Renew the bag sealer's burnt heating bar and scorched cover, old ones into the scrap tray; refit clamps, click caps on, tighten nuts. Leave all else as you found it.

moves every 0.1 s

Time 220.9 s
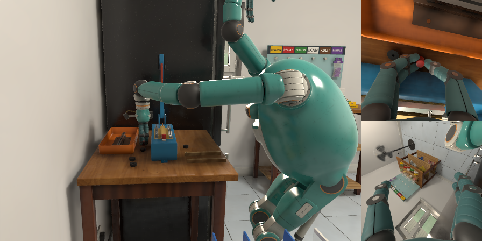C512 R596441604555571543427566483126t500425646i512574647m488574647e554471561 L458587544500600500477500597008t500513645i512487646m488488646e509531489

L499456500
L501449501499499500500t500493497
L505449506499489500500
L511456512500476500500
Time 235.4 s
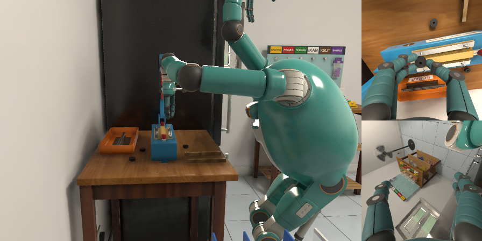C512 R596441604555571543427566483126t500425646i512574647m488574647e554471561 L486561553500600500487500401015t500516645i512484646m488484647e509516483

hold
hold
L500511499
L500521499
L500521499
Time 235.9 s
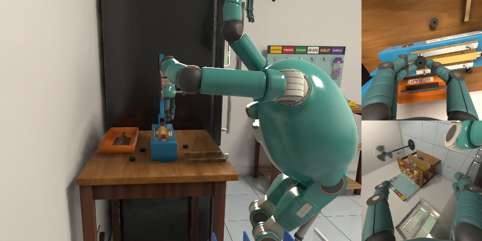C512 R596441604555572543427566483126t500425646i512574647m488574647e554471561 L486565553500600500487500401015t500516645i512484646m488484647e508518482

L501514500
L501508500
hold
hold
hold
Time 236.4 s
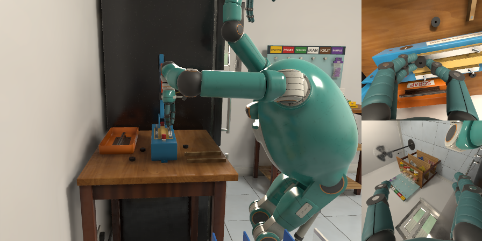C512 R596441604555572543427566483126t500425646i512574647m488574647e554471561 L487569553500600500487500401015t500516645i512484646m488484647e508520482

L500504500
L500507500500504500500
L499506500500524500500
L499502500500546500500
